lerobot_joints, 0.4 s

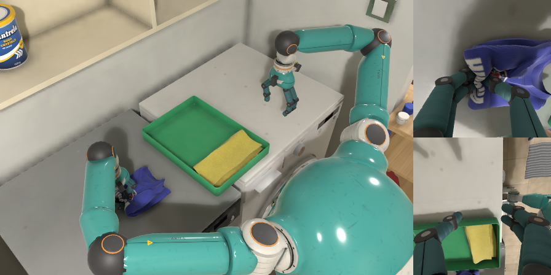R joints 149 91 -90 122 120 -96 -115, 399 -239 138, 0 0 -100, -100 4 0, 70, tips 0 -44 146, 12 43 147, -12 43 147. L joints 124 88 -90 98 -71 81 -58, 535 317 18, 1 -12 -99, -6 -99 12, 0, tips 0 8 142, 12 -11 145, -12 -8 144. Torso joints 335. Base. Camera -133 617 1003, 49 -49 -72, -71 -71 -1
{"right_j1.pos": 149.1, "right_j2.pos": 90.8, "right_j3.pos": -89.9, "right_j4.pos": 122.1, "right_j5.pos": 120.5, "right_j6.pos": -96.2, "right_j7.pos": -114.9, "right_grip.pos": 55, "right_thumb_x.pos": 0.0, "right_thumb_y.pos": -44.5, "right_thumb_z.pos": 145.6, "right_index_x.pos": 11.5, "right_index_y.pos": 42.6, "right_index_z.pos": 147.1, "right_middle_x.pos": -11.5, "right_middle_y.pos": 42.6, "right_middle_z.pos": 147.2, "left_j1.pos": 123.5, "left_j2.pos": 88.2, "left_j3.pos": -89.6, "left_j4.pos": 97.8, "left_j5.pos": -70.8, "left_j6.pos": 80.7, "left_j7.pos": -58.3, "left_grip.pos": 0, "left_thumb_x.pos": 0.0, "left_thumb_y.pos": 7.7, "left_thumb_z.pos": 141.8, "left_index_x.pos": 11.5, "left_index_y.pos": -10.6, "left_index_z.pos": 145.2, "left_middle_x.pos": -11.5, "left_middle_y.pos": -8.1, "left_middle_z.pos": 144.3, "t1.pos": 335.5, "forward.pos": 0.0, "left.pos": 0.0, "turn_left.pos": 0.0}

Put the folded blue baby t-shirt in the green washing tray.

{"right_j1.pos": 149.1, "right_j2.pos": 90.8, "right_j3.pos": -89.9, "right_j4.pos": 122.1, "right_j5.pos": 120.5, "right_j6.pos": -96.2, "right_j7.pos": -114.8, "right_grip.pos": 56, "right_thumb_x.pos": 0.0, "right_thumb_y.pos": -44.2, "right_thumb_z.pos": 145.6, "right_index_x.pos": 11.5, "right_index_y.pos": 42.6, "right_index_z.pos": 146.6, "right_middle_x.pos": -11.5, "right_middle_y.pos": 42.3, "right_middle_z.pos": 147.2, "left_j1.pos": 123.9, "left_j2.pos": 88.4, "left_j3.pos": -89.0, "left_j4.pos": 97.6, "left_j5.pos": -69.9, "left_j6.pos": 81.4, "left_j7.pos": -58.5, "left_grip.pos": 0, "left_thumb_x.pos": 0.0, "left_thumb_y.pos": -3.3, "left_thumb_z.pos": 136.8, "left_index_x.pos": 11.5, "left_index_y.pos": 2.2, "left_index_z.pos": 140.1, "left_middle_x.pos": -11.5, "left_middle_y.pos": 0.6, "left_middle_z.pos": 140.8, "t1.pos": 335.4, "forward.pos": 0.0, "left.pos": -0.1, "turn_left.pos": 0.0}
